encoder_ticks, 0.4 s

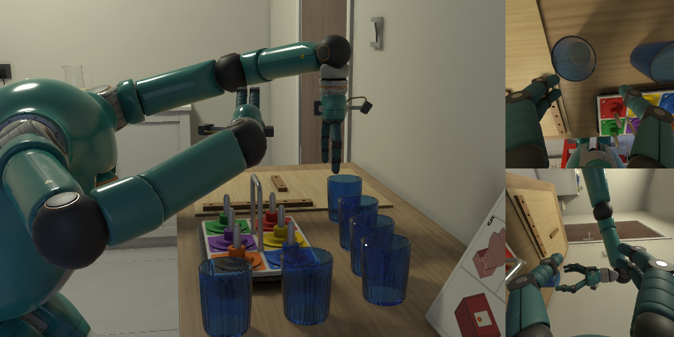R joints 68 81 -22 117 163 -41 -69, 459 -84 259, 1 100 0, 0 0 100, 80, tips 0 -49 146, 12 48 147, -12 48 147. L joints 133 41 -79 57 -78 99 -43, 635 75 146, 0 -1 -100, 1 -100 1, 87, tips 0 53 146, 12 -51 147, -12 -51 147. Torso joints 318. Base. Camera 490 -1247 436, -2 97 -22, 100 2 -1
2816,2975,1797,3384,3905,1583,1262,80,0,-49,146,12,48,147,-12,48,147,3559,2513,1155,2696,1157,3173,1554,87,0,53,146,12,-51,147,-12,-51,147,318,0,0,2048

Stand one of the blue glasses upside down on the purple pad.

2817,2974,1796,3382,3905,1582,1261,80,0,-49,146,12,48,147,-12,48,147,3559,2511,1154,2692,1157,3174,1552,88,0,53,146,12,-52,147,-12,-52,147,318,9,-63,2074
